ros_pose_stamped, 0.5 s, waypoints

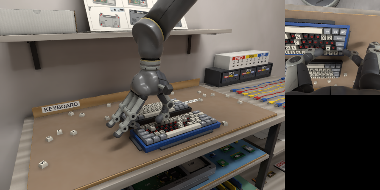R 531 -59 65, 1 4 -100, 39 92 4, 58, tips 0 -40 165, 30 116 164, 0 42 171, -30 119 162. Base. Camera 203 349 352, 61 -71 -35, -76 -65 -2
pose: {position: {x: 0.5307, y: -0.0591, z: 0.0646}, orientation: {x: 0.197, y: 0.980, z: 0.019, w: 0.003}}
gripper: {position: 0.0584}
thumb: {thumb_x: 0.0000, thumb_y: -0.0401, thumb_z: 0.1653}
index: {index_x: 0.0303, index_y: 0.1159, index_z: 0.1644}
middle: {middle_x: 0.0000, middle_y: 0.0416, middle_z: 0.1714}
ring: {ring_x: -0.0303, ring_y: 0.1188, ring_z: 0.1621}
base: {forward: 0.0000, left: 0.0000, turn_left: 0.000}

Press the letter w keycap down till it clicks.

pose: {position: {x: 0.5435, y: -0.0291, z: 0.0772}, orientation: {x: 0.196, y: 0.978, z: 0.068, w: 0.012}}
gripper: {position: 0.0686}
thumb: {thumb_x: 0.0000, thumb_y: -0.0459, thumb_z: 0.1744}
index: {index_x: 0.0303, index_y: 0.1240, index_z: 0.1571}
middle: {middle_x: 0.0000, middle_y: 0.0456, middle_z: 0.1764}
ring: {ring_x: -0.0303, ring_y: 0.1245, ring_z: 0.1564}
